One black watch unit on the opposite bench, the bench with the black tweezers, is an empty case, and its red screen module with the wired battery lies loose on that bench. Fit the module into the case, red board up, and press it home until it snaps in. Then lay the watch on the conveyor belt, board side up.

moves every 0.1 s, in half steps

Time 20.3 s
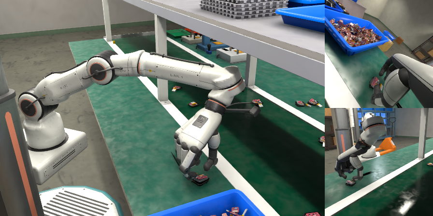C526 R524649444498600497424496435018t524538655i524594657m508561605r486557593l470555585e449582506

Ri500494500
Ri500494500
Rt500501500i501494500
Rt500502500i501494499
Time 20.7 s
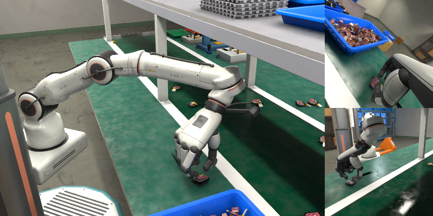C526 R524649444498600497424496435013t524541655i525588657m509561605r486557593l470555585e449582506

Rt500503500i501494499
Rt500504500i500494500
Rt500504500i500495500
Rt500504500i500495500
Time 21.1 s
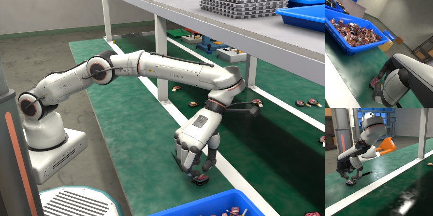C526 R524649444498600497424496435005t524545655i526582657m509561605r486557593l470555585e449582506

Rt500504500i501494500
Rt500504500
Rt500505500i501494500
Rt500505500
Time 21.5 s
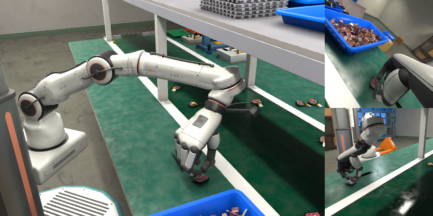C526 R524649444498600497424496435000t524550655i527576658m509561605r486557593l470555585e449582506

Rt500505500
R498500501t500505500i500498499
R497506503t500505500
R494514505t500505500
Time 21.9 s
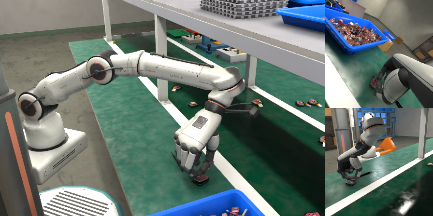C526 R523650444498600497424496435000t524556655i527575657m509561605r486557593l470555585e449582506

R495518504t500500499
R498516501500500500500t500502498i500497498m500501498r500500498l500501498
R498518501m500500496r500500496l501501496
R498522504m500500496r500500496
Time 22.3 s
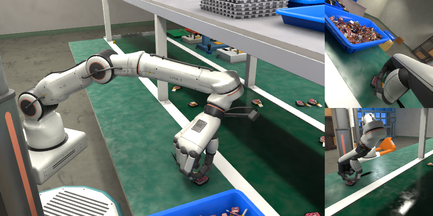C526 R523653444498600497424496435000t524556654i527574655m509562602r486557591l470556582e449581506

R498526504t501507498i501493498m500500496r500501496l501501496
R498532504t502512495i502488495m500500496r500501496l500501497
R498536504t502515493i503486493m500500496r500501496l500501497
R498542504t502514494m500500496r500501496l501501497
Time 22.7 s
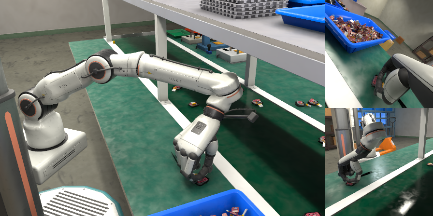C526 R523655444499600496424497435000t524557652i527572653m509562597r486558586l470557578e449581506

R498544504m500500496r500501496l501501497
R498548504m500500496r500501496l500501497
Ri502488495m500500496r500501496l500501497
R498548504m500501496r499501497l500501497
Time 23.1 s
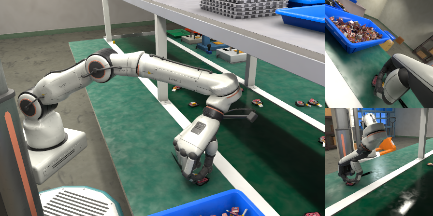C526 R523655444499600494424496435000t525558652i528572653m509562592r486559581l469559574e449581507

Rr499502498
R500546503m500502498
Rr500502499l500500499
Rm500501499
hold
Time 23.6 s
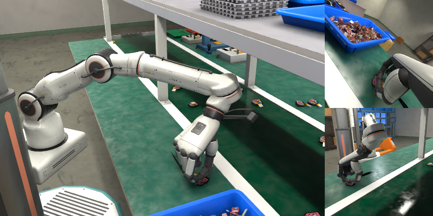C526 R523655444499600494424496435000t525558652i529572652m509564589r486561579l469559572e449581507

hold
hold
hold
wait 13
R497536505
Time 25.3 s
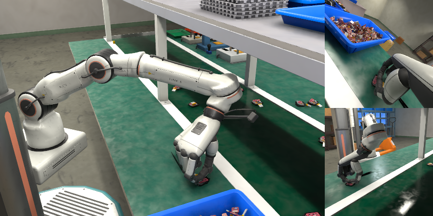C526 R523655444499600495424496435000t524558652i529572652m509564589r486561579l469559572e449581507

R497524505
R495506504
R495490504
R500480503t502504498i499496498m500499504r500499502l501499502
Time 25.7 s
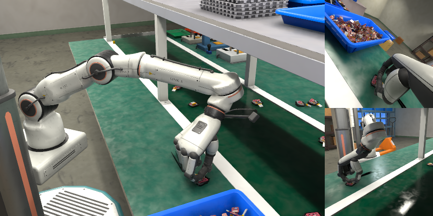C526 R523654444497600497424496435000t523558653i529572655m509564589r486561579l469559572e449582506

R503476500t501487503i497514503m500497510r500498504l501497507
R500484500t499478502i496527504m500500511r500497512l501498508
Rt499475504i497523504m500500505r500498507l501498510
Rt499483503i497518502m500500508l501499506
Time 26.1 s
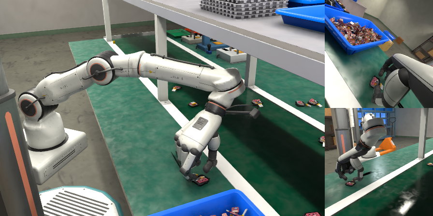C526 R524651444497600497424496435023t523535657i525596659m509563599r486558589l469556582e450582506

Rt500492501r500500503
Rl501500502
hold
Rr500499502
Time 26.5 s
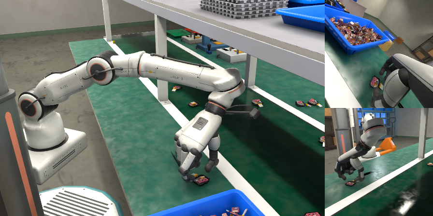C526 R524651444497600497424496435031t523530657i523602659m509562606r486558592l470556585e450582506

R500508500500502500500r500499502
R503516500500504500500
R502520499
R500514500
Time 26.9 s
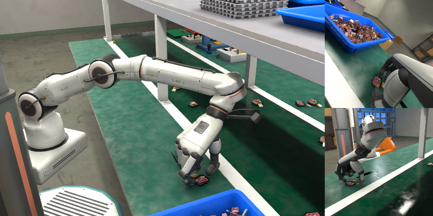C526 R524654444497600498423496436031t523530657i523602659m509562606r486557594l470556585e451585505

R498508501
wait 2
Rt500503498i500498497
Rt501505497i501496497
Rt501505498i501496498
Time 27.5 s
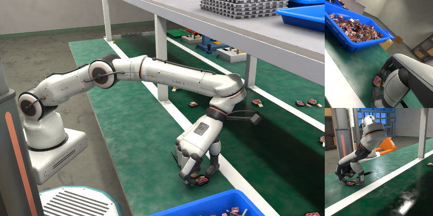C526 R524655444497600498423496436027t523533655i523600657m509562606r486557594l470556585e451585505

Ri501496499
Ri500495500
Rt500504500i500495500
Rt500502499i500499499m500500499l500500499
Rt500505498i500497498m500500496r500500497l500500497
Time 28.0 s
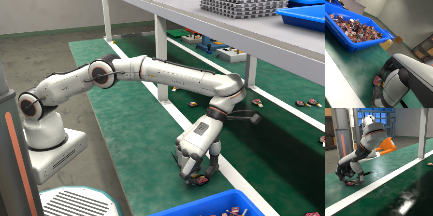C526 R524655444497600498423496436023t524535655i524597657m509562606r486557594l470556585e451585505

Ri501496498m500499495r500500496l501500496
Rt501505499m500500495r500500496
Rm500500495r500500496l501501496
Rt500505499m500500495r500500496
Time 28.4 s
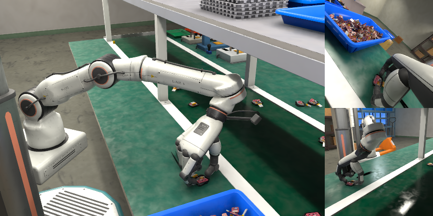C526 R524655444497600498423496436023t524535655i524598657m509562599r486557589l470556581e451585505

Rm500500496r500500496l501501497
R498498501m500500496r500501496l500501497
R498488501m500500496r499501496l500501497
R498476504m500500496r499501496l500501497
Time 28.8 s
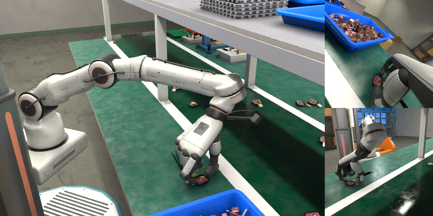C526 R524654444497600498423496436023t524536655i524598657m509562594r486558584l470558576e451585505

R501464517502498499500m500501496r499501496l500501497
R505460537
R513472562500494500500m500502498r500502498l500501498
R516490583500492503500
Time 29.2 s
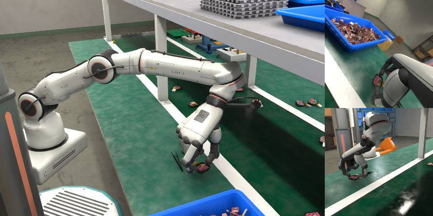C526 R526647451498600498425497434023t524536655i524598657m509563590r486558580l469559573e450581509

R519498596500490503500
R522500602500488500500r499502499
R522498609500484500500
R520498606500482500500
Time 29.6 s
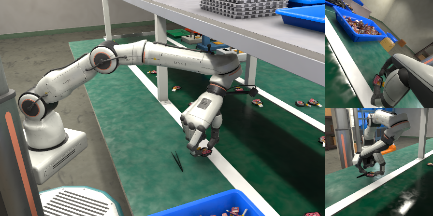C526 R531647473497600497431496427024t524536655i524598657m509564589r486560579l469559573e450576520

R520498606502480499500
R521500604503480500500
R523500606503476500500
R521500604502472499500
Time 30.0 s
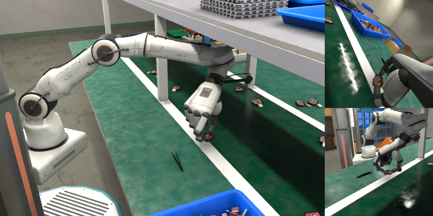C526 R535648496497600497444496417024t524536655i524598657m509564589r485561579l469559572e448573531

R520498606502470499500
R521498604502468499500
R522498602502464499500
R520498600502462499500
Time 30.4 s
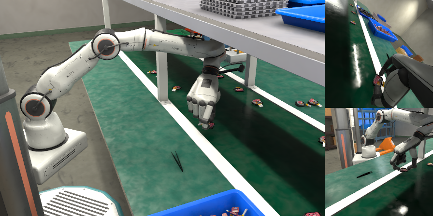C526 R540648519498600497467496406024t524536655i524598657m509564589r485561579l469559572e446570542

R518506594502464499500
R518516584502468499500
R511528551502480499500
R502534519
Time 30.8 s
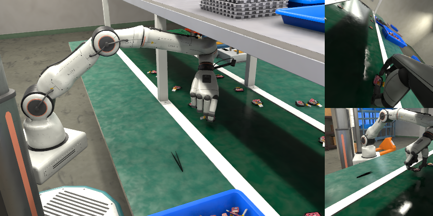C526 R544651537498600496489496401024t524536655i524598657m509564589r485561579l469559572e444570549

R498528501
R497516497
R497506497
hold
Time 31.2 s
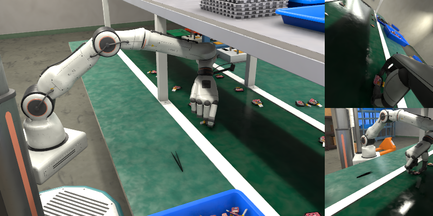C526 R544656537499600497489497401024t524536655i524598657m509564589r485561579l469559572e445570549

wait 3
R499498498
R497498497
hold
R499498498
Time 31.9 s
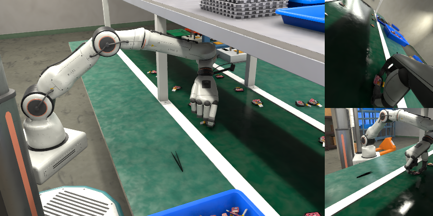C526 R544656537499600497489497401024t524536655i524597657m509564589r485561579l469559572e445570549

hold
hold
R497496500t500503499i500497499
Rt500501500i500499500
Rt500499500i500501500
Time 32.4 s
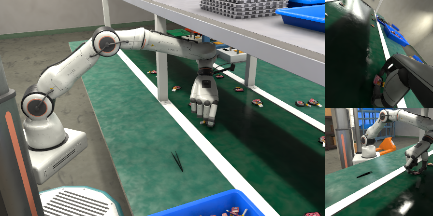C526 R544656537499600497489497401024t523535655i524598657m509564589r485561579l469559572e445570549

R500496500
R499486498t500498500
R499476498t499495503i499505503m500499506r500500504l501498503
R499458498t495491512i498507510m500499508r500498505l500498504
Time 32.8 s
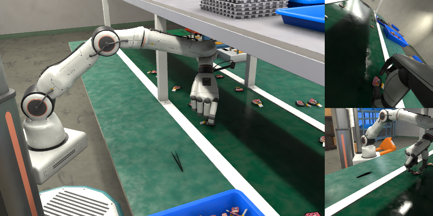C526 R544652536499600497489497401029t523532657i523601659m509563592r485560582l469558574e444570549

R499446498t497493511m500500508r500497510l501497508
R499448498t498495508i499503507m500500508l500499505
R497464500t499500502i499503504m500499507r500500505
R497482500t499500500m500499506r500500503l501500502
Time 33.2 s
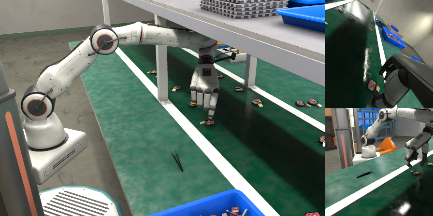C526 R544643536499600497489497401037t520526667i521607669m509562603r486558590l469557580e443568548

Rt500501499r500500503l501500502
R499498498t502499500m500500502l501500502
Rr500499502l500500502
hold
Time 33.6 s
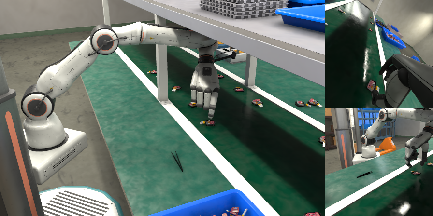C526 R544643536499600497489497401038t521526667i521608669m509562605r486557593l469556583e443568548

Rt500499501l501499502
hold
hold
hold
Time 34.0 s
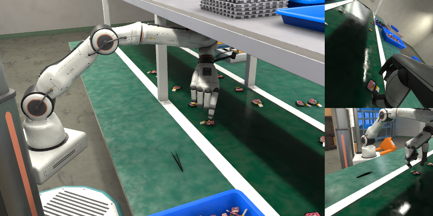C526 R544643536499600497489497401039t521525668i521608669m509562605r486557594l470555584e443568548

hold
hold
hold
hold
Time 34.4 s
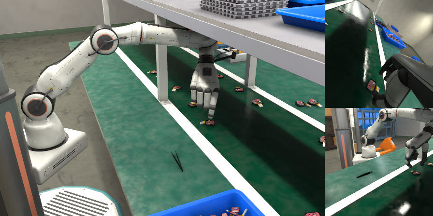C526 R544643536499600497489497401039t521525668i521608669m509562605r486557594l470555584e443568548

done
